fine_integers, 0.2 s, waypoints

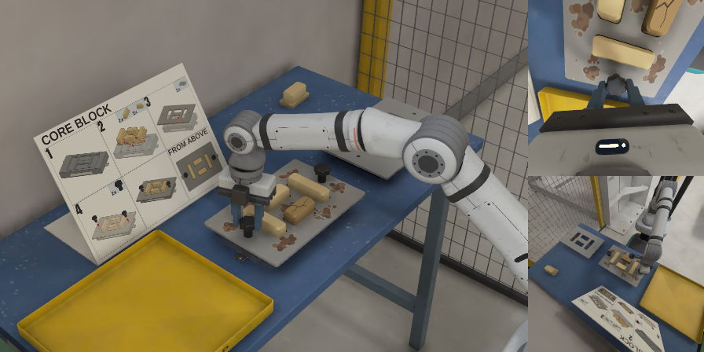R 707 143 88, 0 0 -100, -96 -29 0, 37. Base. Camera -79 1100 1124, 49 -64 -59, -79 -61 -1
70702,14302,8804,-25230,18703,93,3674,0,0,0

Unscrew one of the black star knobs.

70601,14203,8760,-29272,11265,-71,15,0,0,0
